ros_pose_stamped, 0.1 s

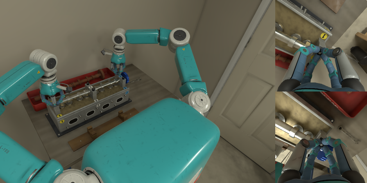R 520 -225 164, 0 0 -100, -19 -98 0, 7, tips 0 -10 123, 11 0 123, 0 11 123, -10 0 123. L 474 156 163, -1 2 -100, -97 23 1, 6, tips 0 8 122, 13 0 122, 0 -11 121, -7 0 122. Base. Camera -132 300 732, 52 -57 -64, -66 -74 12
right_pose: {position: {x: 0.5198, y: -0.2247, z: 0.1638}, orientation: {x: -0.995, y: 0.096, z: 0.002, w: 0.001}}
right_gripper: {position: 0.0070}
right_thumb: {thumb_x: 0.0000, thumb_y: -0.0097, thumb_z: 0.1229}
right_index: {index_x: 0.0110, index_y: 0.0000, index_z: 0.1227}
right_middle: {middle_x: 0.0000, middle_y: 0.0106, middle_z: 0.1226}
right_ring: {ring_x: -0.0096, ring_y: 0.0000, ring_z: 0.1228}
left_pose: {position: {x: 0.4740, y: 0.1558, z: 0.1634}, orientation: {x: -0.621, y: 0.784, z: 0.009, w: 0.002}}
left_gripper: {position: 0.0057}
left_thumb: {thumb_x: 0.0000, thumb_y: 0.0083, thumb_z: 0.1223}
left_index: {index_x: 0.0132, index_y: 0.0000, index_z: 0.1223}
left_middle: {middle_x: 0.0000, middle_y: -0.0107, middle_z: 0.1213}
left_ring: {ring_x: -0.0067, ring_y: 0.0000, ring_z: 0.1216}
base: {forward: 0.0000, left: 0.0000, turn_left: 0.000}

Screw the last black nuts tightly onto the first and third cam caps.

right_pose: {position: {x: 0.5197, y: -0.2248, z: 0.1634}, orientation: {x: -0.995, y: 0.097, z: 0.004, w: 0.001}}
right_gripper: {position: 0.0000}
right_thumb: {thumb_x: 0.0010, thumb_y: 0.0143, thumb_z: 0.1049}
right_index: {index_x: -0.0200, index_y: -0.0030, index_z: 0.0987}
right_middle: {middle_x: 0.0030, middle_y: -0.0224, middle_z: 0.0936}
right_ring: {ring_x: 0.0173, ring_y: -0.0030, ring_z: 0.1038}
left_pose: {position: {x: 0.4771, y: 0.1528, z: 0.1630}, orientation: {x: -0.540, y: 0.842, z: 0.002, w: 0.004}}
left_gripper: {position: 0.0000}
left_thumb: {thumb_x: 0.0000, thumb_y: -0.0136, thumb_z: 0.1064}
left_index: {index_x: -0.0190, index_y: 0.0010, index_z: 0.0983}
left_middle: {middle_x: 0.0015, middle_y: 0.0162, middle_z: 0.1003}
left_ring: {ring_x: 0.0211, ring_y: 0.0010, ring_z: 0.0978}
base: {forward: -0.0001, left: 0.0000, turn_left: 0.000}
